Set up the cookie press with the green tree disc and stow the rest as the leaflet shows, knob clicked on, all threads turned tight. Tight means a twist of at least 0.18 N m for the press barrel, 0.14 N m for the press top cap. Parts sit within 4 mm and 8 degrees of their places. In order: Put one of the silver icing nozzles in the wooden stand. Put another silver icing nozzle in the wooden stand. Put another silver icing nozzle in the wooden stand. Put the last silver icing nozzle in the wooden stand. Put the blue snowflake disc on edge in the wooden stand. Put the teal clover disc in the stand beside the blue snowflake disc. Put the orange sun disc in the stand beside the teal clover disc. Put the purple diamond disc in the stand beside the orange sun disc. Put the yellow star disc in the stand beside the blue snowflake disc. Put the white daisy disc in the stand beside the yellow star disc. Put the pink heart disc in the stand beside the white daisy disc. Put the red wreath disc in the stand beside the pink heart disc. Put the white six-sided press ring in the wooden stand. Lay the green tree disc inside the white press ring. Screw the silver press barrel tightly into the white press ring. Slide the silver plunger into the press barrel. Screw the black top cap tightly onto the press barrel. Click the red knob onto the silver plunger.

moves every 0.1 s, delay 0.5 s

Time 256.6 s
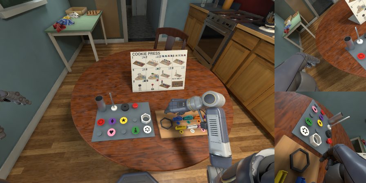C547 R544637335503598520402499517036t515511624i515581625m506543574r490540565l479539559e578628261 L401577295500600500508500400096t515512623i521394624m504394625r487393622l472396602e375580222

R443502500484506506500e486492526
R443503500485506506500e484492524
R443504500487506507500
R442504500488505507500
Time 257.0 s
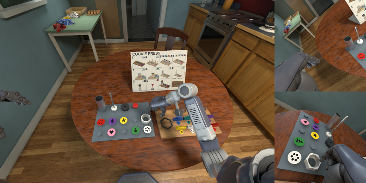C547 R519638335496599490404499528036t515511624i515581625m506543574r490540566l479539559e576625275 L401577295500600500508500400096t515512623i521394624m504394625r487393622l472396602e375580221

R442505499489505506500
R445508499491504505500
R450509499492504505500
R462510500494503504500
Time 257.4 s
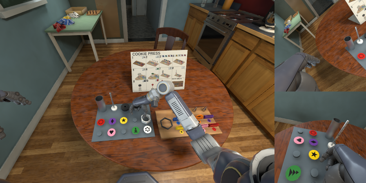C547 R493639334486594469407498536036t515511624i515581625m506543574r490540566l479539559e568621286 L401577295500600500508500400096t515512623i521394624m504394625r487393622l472396602e376580221

R476510500497502503500
R489507501
R497503500
R501501499500501501500
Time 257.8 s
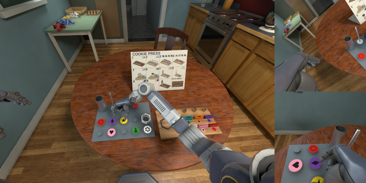C547 R468642333478587455409498541036t515511624i515581625m506543574r490540566l479539559e556618293 L402577295500600500508500400096t515512623i521394624m504394625r487393622l472396602e376580221

hold
hold
hold
hold
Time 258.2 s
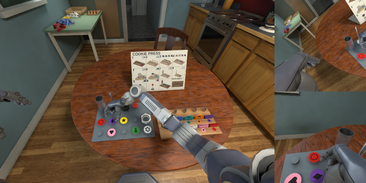C547 R461645333475585453410497543036t515511624i515581625m506543574r490540566l479539559e552617294 L402577295500600500508500400096t515512623i521394624m504394625r487393622l472396602e376580221

R502499500
hold
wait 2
R501510499
R501520500
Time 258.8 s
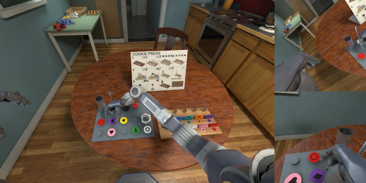C547 R461645333475585453410497543036t515511624i515581625m506543574r490540566l479539559e552618294 L402577295500600500508500400096t515512623i521394624m504394625r487393622l472396602e376580221

R501519500e500501499
R501513499
R501507499
R501504499
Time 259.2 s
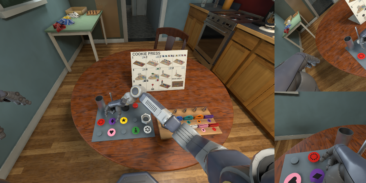C547 R461647333475585453410497543036t515511624i515581625m506543574r490540566l479539559e552618293 L402577295500600500508500400096t515512623i521394624m504394625r487393622l472396602e376580221

R501502499
hold
R501500499t500501500
hold
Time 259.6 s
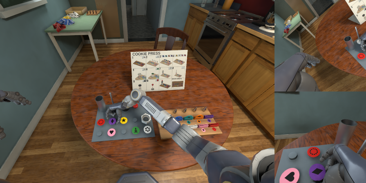C547 R461654333475585453410497543036t515511624i515581625m506543574r490540566l479539559e552619292 L402577295500600500508500400096t515512623i521394624m504394625r487393622l472396602e376580221

Rt500504500i501496500
Rt499511500i500489500
Rt500505500i501496500m500500499r500500499
Rt500507500i501494500m500500497r500500497l500500498
R501498499t500506499i501495499l501500497
R502489499t499507499i500493499m500500497r500500497
R505479499501500500500t500507499i500493499m500500497r500500497l501501497
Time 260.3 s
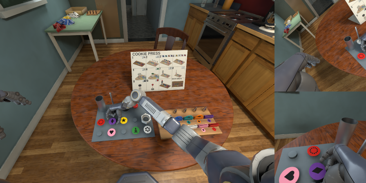C547 R461654334475585453410497543033t516513624i515579625m506543574r490540566l479539559e552619293 L402577295500600500508500400096t515512623i521394624m504394625r487393622l472396602e376580221

R520470500503499499500m500500497
R536467500504498498500m500500497r499500497l500500498
R550471500506498497500m500500497l500500498
R557477500508497496500
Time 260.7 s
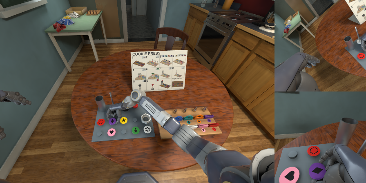C547 R461653333475585453410497543026t516518624i516575625m506543571r491540563l479539557e552619293 L402577295500600500508500400096t515512623i521394624m504394625r487393622l472396602e376580221

R561483500509496496500m500501498r500501498l500501499e529502490
R561487499510495495500
R562489499511495495500
R562490499512495495500
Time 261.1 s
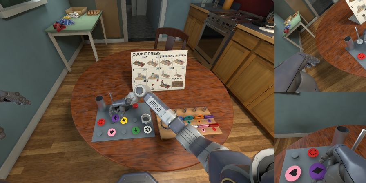C547 R472641334477588457409497542026t515518624i515574625m506543567r490540560l479540554e560619291 L402577295500600500508500400096t515512623i521394624m504394625r487393622l472396602e376580221

R562492499513495494500r500502499l500501499
R562494499514494494500
R562495499515494494500e520501479
R562497499517494495500e518502477
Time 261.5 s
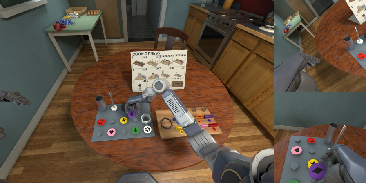C547 R498634334485594470407497537026t515518624i515574625m506544565r490541558l478541553e572621284 L401577295500600500508500400096t515512623i521394624m504394625r487393622l472396602e375580221

R561498499518493495500e514504475
R560498498518493495500e510504475
R560499498519493495500
R560501498520493495500
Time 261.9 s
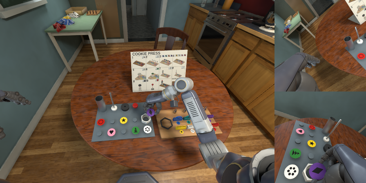C547 R525631335494599490404497529026t515518624i515574625m506544565r490542557l478541552e580623275 L401577295500600500508500400096t515512623i521394624m504394625r487393622l472396602e375580221

R559502498520493496500
R558503498521492497500
R557505499522492497500
R557506499523492498500
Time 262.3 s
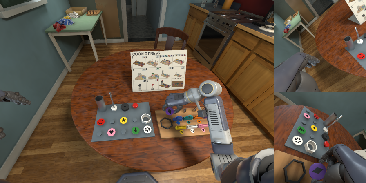C547 R552630336501599517402497519026t515518624i515574625m506544565r490543557l478542552e584625263 L401577295500600500508500400096t515512623i521394624m504394625r487393622l472396602e375580221

R556508498524492499500e505498487
R555510498524492499500
R550512499522492499500t502507499
R542515499519493500500
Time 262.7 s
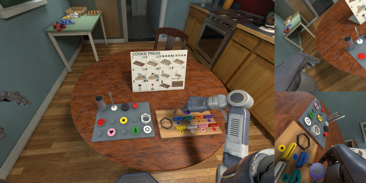C547 R578631336502588547400498508026t515518624i515574625m506544565r490543557l478542552e583627254 L401577295500600500508500400096t515512623i521394624m504394625r487393622l472396602e375580222

R527516499513496500500
R513515499506498499500
R504508499
hold
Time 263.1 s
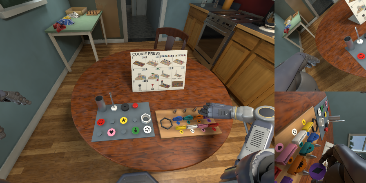C547 R602634337496566575400499495026t515518624i515574625m506544565r490543557l478542552e587626250 L401577295500600500508500400096t515512623i521394624m504394625r487393622l472396602e375580222

hold
hold
Rt499507499
hold
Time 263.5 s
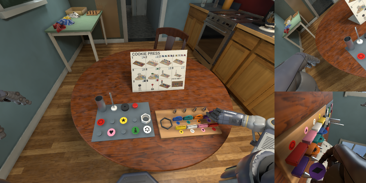C547 R612640337491553584401500489026t517518624i515574625m506544565r490543557l478542552e588624250 L401577295500600500508500400096t515512623i521394624m504394625r487393622l472396602e375580222

hold
R499500499
hold
hold
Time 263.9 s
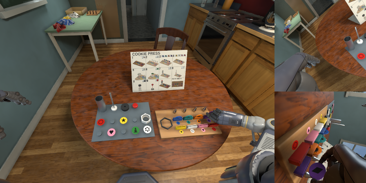C547 R612641337491554584401500489026t517518624i515574625m506544565r490543557l478542552e588625250 L401577295500600500508500400096t515512623i521394624m504394625r487393622l472396602e375580222

hold
R500502500
R500505500
R499508500
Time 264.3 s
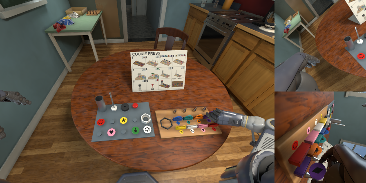C547 R611641337491554584401500489026t516518624i515574625m506544565r490543557l478542552e588625250 L401577295500600500508500400096t515512623i521394624m504394625r487393622l472396602e375580222

R500509499
R500509499
R500509499501500500500
R500507499
R500504499
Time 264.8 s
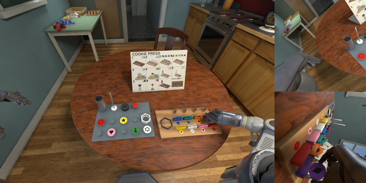C547 R611643337491554584401500489026t516518624i515574625m506544565r490543557l478542552e588625250 L401577295500600500508500400096t515512623i521394624m504394625r487393622l472396602e375580222

hold
hold
hold
Rt501503500i500497500
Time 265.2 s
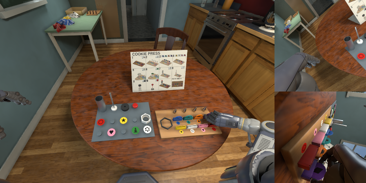C547 R611647337491553584401500489026t516518624i515574625m506544565r490543557l478542552e587625250 L401577295500600500508500400096t515512623i521394624m504394625r487393622l472396602e375580222

Rt501500500i501500500
Rt500498500i500501500
Rt500497500i500503500
Rt500496500i500504500
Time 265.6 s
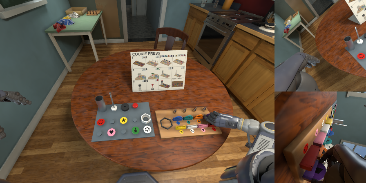C547 R611647337491553584401500489026t515518624i515575625m506544565r490543557l478542552e587626250 L401577295500600500508500400096t515512623i521394624m504394625r487393622l472396602e375580222

Rt500495500i500505500m500500502r500500502l500500502
Rt501495500m500499505r500498503l501498503
R500500499t501498500i500503500m500499507r500497504l500499502
R500500499i500503500r500499502l501498503
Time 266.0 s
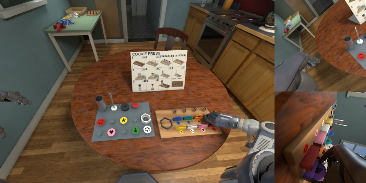C547 R611647337491553584401500489029t514516624i515577625m506544565r490543557l478542552e587626250 L401577295500600500508500400096t515512623i521394624m504394625r487393622l472396602e375580222

Rm500500504r500500502l501498503
R500494499i500504500r500500502
R499483499r500500502l500500502
R489477499494500500500i500501500r500500502
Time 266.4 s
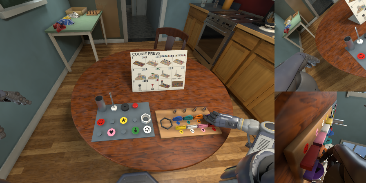C547 R611647337491553584401500489035t515511624i515580625m506543570r490541560l478540554e587626250 L401577295500600500508500400096t515512623i521394624m504394625r487393622l472396602e375580222

R470481500484500499500i500499500r500500502l500500501e499501499
R453486501477500498500r500500502l500500501e498501502
R446490501474500497500r500500502
R444493501473500498500l500501501
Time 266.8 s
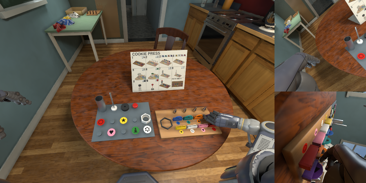C547 R611644337491553584401500489037t515511624i515583625m506543574r490540563l479538558e587625250 L401577295500600500508500400096t515512623i521394624m504394625r487393622l472396602e375580222

R443495501473501498500
R442496501474501498500
R441497501475500499500e506491527
R440497501476500499500e511486529
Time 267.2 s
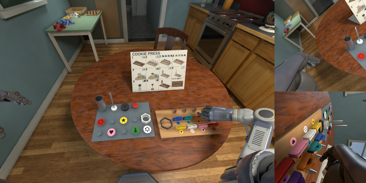C547 R594638337493577564401500489036t515511624i515582625m506543574r490540565l479539559e587626252 L401577295500600500508500400096t515512623i521394624m504394625r487393622l472396602e375580222

R440499501477501499500e506485534
R439500501478501499500e495487538
R438500500478500499500e487489540
R437501500480500499500e481489539
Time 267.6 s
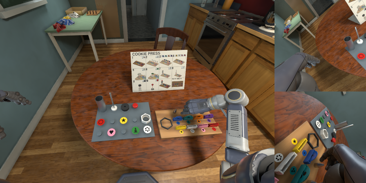C547 R568638337496596529401499490036t515511624i515582625m506543574r490540566l479539560e588623262 L401577295500600500508500400096t515512623i521394624m504394625r487393622l472396602e375580222

R437502500481501499500e476490537
R437503500483501499500e472489535
R436504500484500500500e467489533
R436504500485500500500e463489530
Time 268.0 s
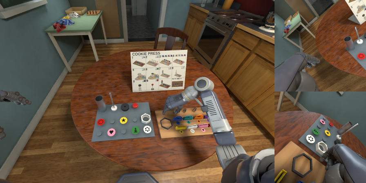C547 R541638336499600495400499491036t515511624i515582625m506543574r490540566l479539560e587617278 L401577295500600500508500400096t515512623i521394624m504394625r487393622l472396602e375580221

R436506500487501500500e459488527
R439507500489501500500e458487522
R445509499491501500500e459487518
R457511499493501501500
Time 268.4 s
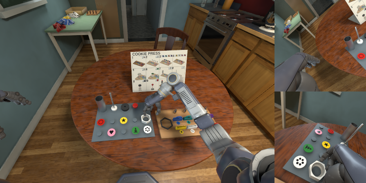C547 R513639335501595467400498491036t515511624i515582625m506543574r490540566l479539560e575612294 L401577295500600500508500400096t515512623i521394624m504394625r487393622l472396602e375580221

R473511500496501501500
R488508500
R497503500
hold
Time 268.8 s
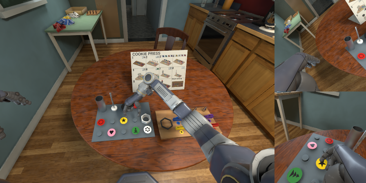C547 R486642335503587450400498492036t515511624i515582625m506543574r490540566l479539560e557606305 L402577295500600500508500400096t515512623i521394624m504394625r487393622l472396602e376580221

hold
R501500499
hold
hold
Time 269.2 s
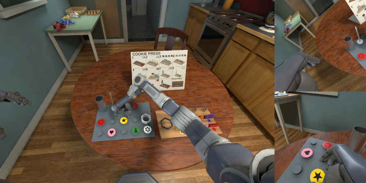C547 R478645334502585447400498493036t515511624i515582625m506543574r490540566l479539560e550604306 L402577295500600500508500400096t515512623i521394624m504394625r487393622l472396602e376580221

R502500499
hold
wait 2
R501510499
R501520498
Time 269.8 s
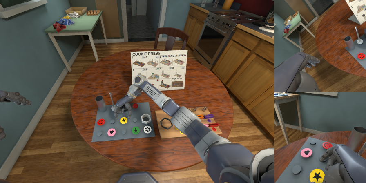C547 R478646335502585447400497493036t515511624i515582625m506543574r490540566l479539560e550605306 L402577295500600500508500400096t515512623i521394624m504394625r487393622l472396602e376580221

R501519498
R501512500
R501507500
R501504499
hold
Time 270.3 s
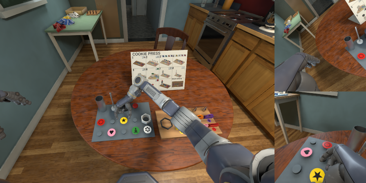C547 R478649335502585447400497493036t515511624i515582625m506543574r490540566l479539560e550606306 L402577295500600500508500400096t515512623i521394624m504394625r487393622l472396602e376580221

R501501499
Rt499500500
hold
Rt498504500i500496500
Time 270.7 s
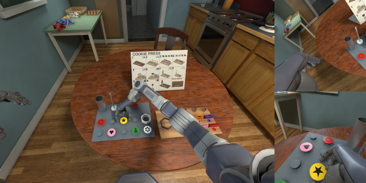C547 R478654334502585447400497493036t516511624i515582625m506543574r490540566l479539560e549606305 L402577295500600500508500400096t515512623i521394624m504394625r487393622l472396602e376580221

Rt499511500i500488500
Rt499505500i500496500r500500499l500500499
Rt499509499i501494499m500500497r500500497l500500497
Rt499507499i501494499l501500497
Rt499508499m500500497r500500497
R501499498m500500497r500500497l501501498
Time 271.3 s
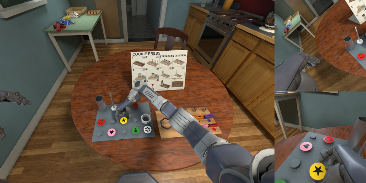C547 R478654335502585447400498493031t516514624i515577625m506543574r490540566l479539560e548606305 L402577295500600500508500400096t515512623i521394624m504394625r487393622l472396602e376580221

R503490498m500500497l500500498
R508481498501500501500i500494499m500500497r500500497l500500498
R526478495506500501500m500500497l500500498
R545481490512500501500e547517481
